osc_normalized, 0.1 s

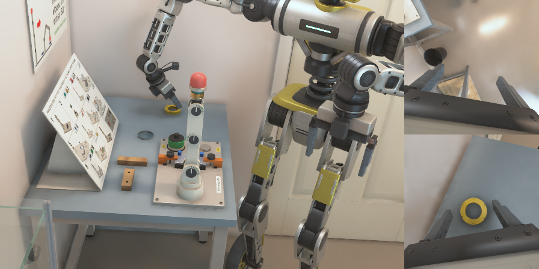R 51 -537 48, -51 21 -83, 38 92 0, 84. L 528 235 353, 0 0 -100, 0 100 0, 110. Base. Camera 1469 452 936, -74 -44 -51, -55 83 8

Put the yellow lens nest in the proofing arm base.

[-0.002, 0.000, -0.047, 0.000, 0.000, 0.000, -0.53, 0.000, 0.000, 0.000, 0.000, 0.000, 0.000, -1.00, 0.000, 0.000, 0.000]
